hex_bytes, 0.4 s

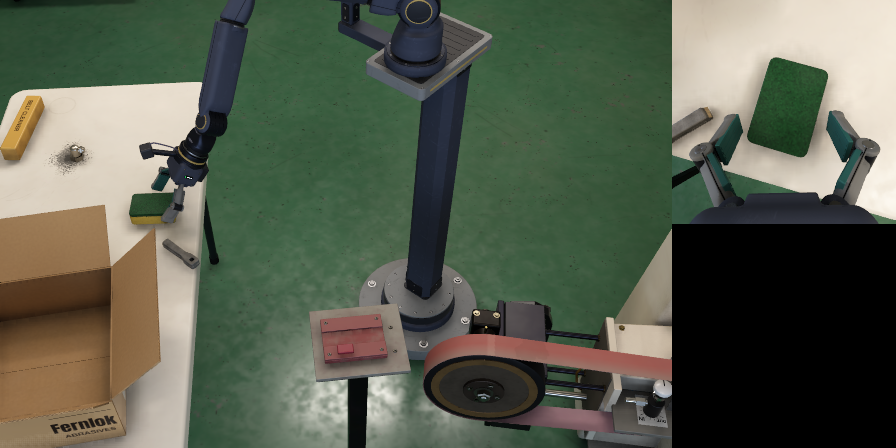R -388 1193 1185, -55 81 -21, -35 0 94, 92. Camera 1960, -1 73 69, 100 1 0

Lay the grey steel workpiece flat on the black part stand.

8A17A065077B794893137
